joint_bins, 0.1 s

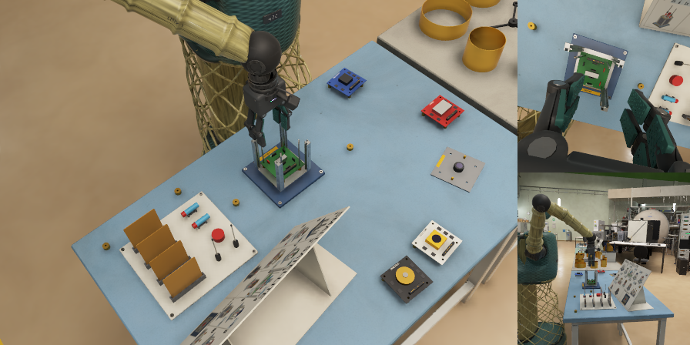R joints 156 38 27 126 -54 -58 40, 572 -221 1094, 2 0 -100, 18 -98 0, 62. Torso joints 634. Base. Camera 1289 -559 2056, -53 22 -82, 49 87 -8

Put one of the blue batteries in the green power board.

131 136 119 127 120 129 122 141 128 128 128 128
